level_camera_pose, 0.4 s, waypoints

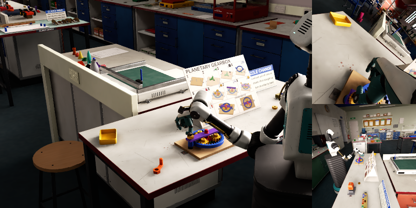R 111 811 1597, 0 100 0, -56 0 83, 28, tips 22 19 107, 16 79 108, 6 44 74, -10 40 66, -21 39 59. Base. Camera 885, -1 38 92, 100 3 0
R528703649500600500444500583028t500500500i500500500m500500500r500500500l500500500 B500500500

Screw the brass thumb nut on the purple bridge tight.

R534705646500600500443500582031t486495501i500501501 B500500499
